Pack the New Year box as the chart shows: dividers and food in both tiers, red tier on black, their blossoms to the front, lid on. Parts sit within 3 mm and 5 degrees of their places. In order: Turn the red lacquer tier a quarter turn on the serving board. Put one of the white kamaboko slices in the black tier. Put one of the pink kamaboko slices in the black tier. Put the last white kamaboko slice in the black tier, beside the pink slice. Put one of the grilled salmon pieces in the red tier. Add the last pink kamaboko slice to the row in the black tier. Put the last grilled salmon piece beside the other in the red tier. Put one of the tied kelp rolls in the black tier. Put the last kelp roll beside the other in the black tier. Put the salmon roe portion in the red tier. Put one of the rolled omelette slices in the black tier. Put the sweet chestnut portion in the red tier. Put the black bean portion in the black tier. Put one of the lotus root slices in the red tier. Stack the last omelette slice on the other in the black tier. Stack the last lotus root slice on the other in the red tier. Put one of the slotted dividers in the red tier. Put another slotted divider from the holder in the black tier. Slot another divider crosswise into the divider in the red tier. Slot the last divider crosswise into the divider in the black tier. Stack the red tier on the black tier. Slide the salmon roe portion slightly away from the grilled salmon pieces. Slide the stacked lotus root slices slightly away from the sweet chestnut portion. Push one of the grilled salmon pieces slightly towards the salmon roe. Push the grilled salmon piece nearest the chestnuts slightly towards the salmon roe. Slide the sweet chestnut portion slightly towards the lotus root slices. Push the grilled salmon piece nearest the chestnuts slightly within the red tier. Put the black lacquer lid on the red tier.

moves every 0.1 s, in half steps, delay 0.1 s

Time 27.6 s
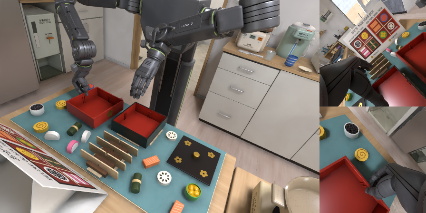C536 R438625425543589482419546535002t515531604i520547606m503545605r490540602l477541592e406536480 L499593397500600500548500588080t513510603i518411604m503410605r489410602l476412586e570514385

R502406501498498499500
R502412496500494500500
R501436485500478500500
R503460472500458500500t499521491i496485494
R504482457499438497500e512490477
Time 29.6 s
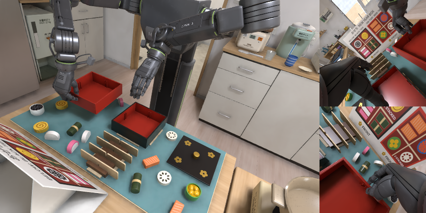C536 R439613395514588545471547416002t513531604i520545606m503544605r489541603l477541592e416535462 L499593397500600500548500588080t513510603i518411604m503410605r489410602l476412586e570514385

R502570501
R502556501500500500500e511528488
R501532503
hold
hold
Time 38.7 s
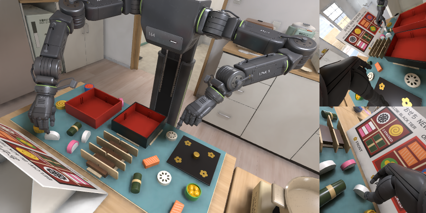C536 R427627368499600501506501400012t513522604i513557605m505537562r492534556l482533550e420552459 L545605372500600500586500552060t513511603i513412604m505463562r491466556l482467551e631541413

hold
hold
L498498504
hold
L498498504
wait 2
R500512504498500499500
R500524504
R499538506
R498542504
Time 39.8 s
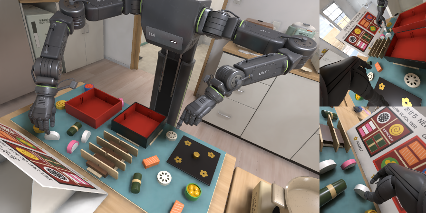C536 R426629368500600500506500400012t513522604i513557605m505537562r492534556l482533550e421555459 L545605372500600500586500552060t513511603i513412604m505463562r491466556l482467551e631541413

R500536504498500499500
R501524503
hold
R499504502500500500500
hold
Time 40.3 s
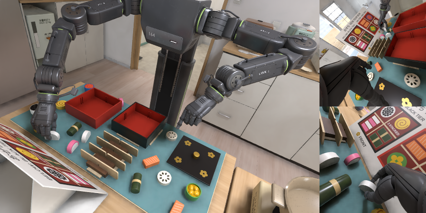C536 R426635368500600500506500400012t513522604i513557605m505537562r492534556l482533550e422558458 L545605372500600500586500552060t513511603i513412604m505463562r491466556l482467551e631541413

hold
hold
hold
Rt500504500i500495500
hold
Ri500494500
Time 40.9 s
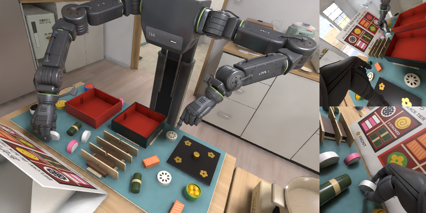C536 R426635368500600500507500400008t513525604i513554606m505537562r492534556l482533550e422559458 L545605372500600500586500552060t513511603i513412604m505463562r491466556l482467551e631541413

Rt499503500i500494500
Rt499503500i500494500
Rt499500500i500498499
Rt501503499i501496498m500500499r500500499l500500499
Rm500500498r500500498l500500498
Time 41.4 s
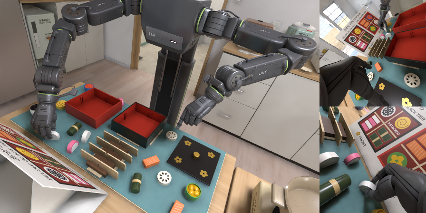C536 R426635368500600500506500400006t512525604i513549605m505537562r492534555l482533550e422559458 L545605372500600500586500552060t513511603i513412604m505463562r491466556l482467551e631541413

R500496504t501506499i501495499m500500497
R500494504r500500498l500500498
R501488503m500500498l500501498
R501480503r500501498
R511464505500502500500
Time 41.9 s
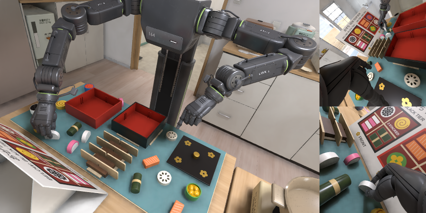C536 R426634368500600500506500400004t513526605i514549606m505537559r492534553l482534547e422558458 L545605372500600500586500552060t513511603i513412604m505463562r491466556l482467551e631541413

R529444510500504500500
R565430522500510500500
R606426534500518500500
R640436547501526498500
R662454551501530498500e511468483
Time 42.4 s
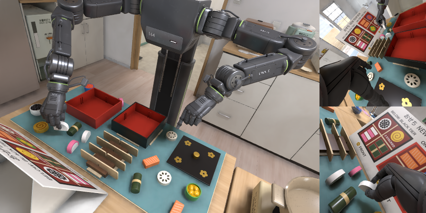C536 R441622372500600500498500400004t513526605i514549606m505537559r492534552l482534547e418547460 L545605372500600500586500552060t513511603i513412604m505463562r491466556l482467551e631541413

R673472552500532500500e527490469
R678486552498532499500e547510452
R679492553498532499500e564520440
R679496555500532500500
R680500556500532500500e601524426
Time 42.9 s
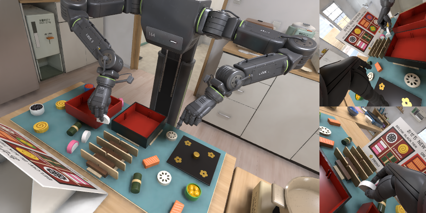C536 R476618382500600500476500403004t513526605i514549606m505537559r492534552l482534547e427547451 L545605372500600500586500552060t513511603i513412604m505463562r491466556l482467551e631541413

R680504556500532500500e628506417
R669510552500530500500e635504425
R649516547500526500500e635498436
R613516537500520500500e615494455
R572514526500512500500e582492472
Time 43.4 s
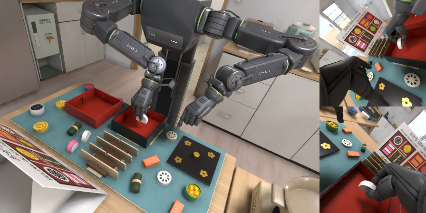C536 R509621392500600500457500410004t513526605i514549606m505537559r492534552l482534547e452549437 L545605372500600500586500552060t513511603i513412604m505463562r491466556l482467551e631540413

R536508514e546492485
R514504507501502498500e519496494
hold
hold
hold
R497510501
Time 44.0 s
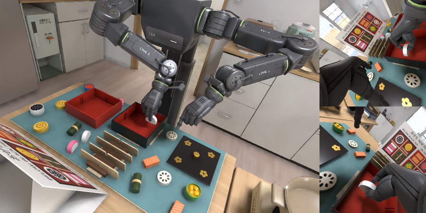C536 R513622393500600500454500411004t513526605i514549606m505537559r492534552l482534547e457547435 L545605372500600500586500552060t513511603i513412604m505463562r491466556l482467551e631540413

R496524498500502500500e500530504
R496538498e501544507
R496546500e502556510
R498544504e502548510
R498536504e503542508
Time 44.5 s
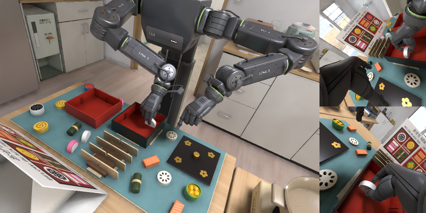C536 R513628392500600500453501412004t513526605i514549606m505537559r492534552l482534547e457555436 L545605372500600500586500552060t513511603i513412604m505463562r491466556l482467551e631540413

R499524502e504530506
R499516502
hold
hold
hold
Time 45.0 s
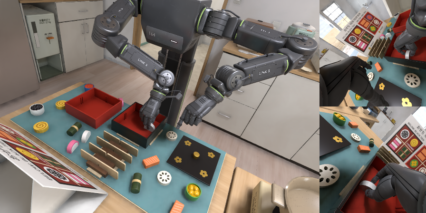C536 R513633393500600500453500412004t513527604i514549606m505537559r492534552l482534547e458559437 L545605372500600500586500552060t513511603i513412604m505463562r491466556l482467551e631540413

Rt501503499i500497499 Lt500497501i500503501
Rt500501500i500499500 Lt500492501i500509501
Rt500499500i500501500 Lt500489501i500512501
Rt500499500i500501500 Lt500488501i500510500
Rt500498500i500502500 Lt500490500
Rt500497500i500503500 Lt500496500i500499499
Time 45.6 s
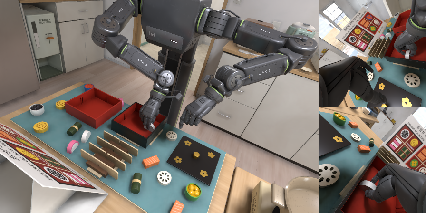C536 R513633393500600500453500412006t513525605i513551606m505537559r492534552l482534547e458559437 L545605372500600500586500552040t513497605i513426606m505463562r491466556l482467551e631540413

Rt500495500i500506500m500500501r500500501l500500501 Lt500496500i500502500
Rt500497500i499505500m500500502r500500502 Lt500494500i500507500r500500499l500500499
Rt500499500m500500503l501499502 Lt500499500i500501500r501500500
Rt500501500m500500502r500500502l501499502 Lt500495500i500505500
R499498502 Lt500502500i500498500
R499494502m500500501r500500501l500500501
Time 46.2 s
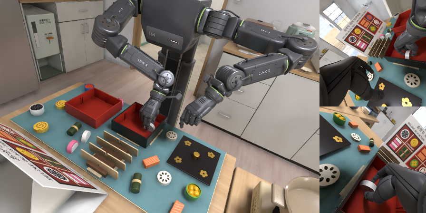C536 R513633393500600500453500411012t513522605i513556606m505537561r492534554l482533549e458559437 L545605372500600500586500552031t513491605i513430606m505463562r492466556l482467550e631540413

R499490502r500500501l500500501 Lr499500500
R499480502e501480494
R496466503e500466491 L495498504
R483440507e482434491 L486498515501508498500
R460414513500498500500e458416499 L469498529501520498500
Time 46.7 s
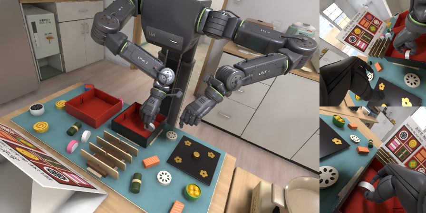C536 R512628393500600500453500411012t513522605i513556606m505537562r492534555l482533550e457554436 L545605372500600500586500551035t513493605i513428606m505463562r491466555l482467550e631540412

R419394526500494500500e423382515 L438498556503542495500e465488453
R381384536500492500500e401342535 L407498581501562494500
R349380546500492500500e379334566 L383498602502578492500
R332378552502492501500e364352599 L373498613502586492500
R326388555502492501500e356388629 L370506620502590492500e361478398
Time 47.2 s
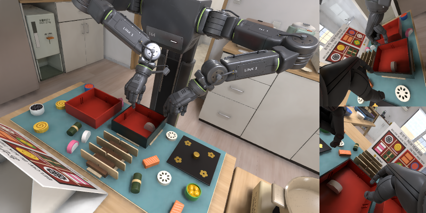C536 R489606399500600499458499409012t513522605i513556606m505537562r492534555l482533550e436526445 L527605387505600500599495512035t513493605i513428606m505463562r491466555l482467550e618536399

R326404555502490501500e359424650 L369514622500592491500
R326436555502490501500e368464662 L368532623500592491500
R326464555502490501500e383492669 L366548623497592492500
R326494555502490501500e397524672 L366562623497592492500
R327516553502490501500e413554671 L368570623496592494500
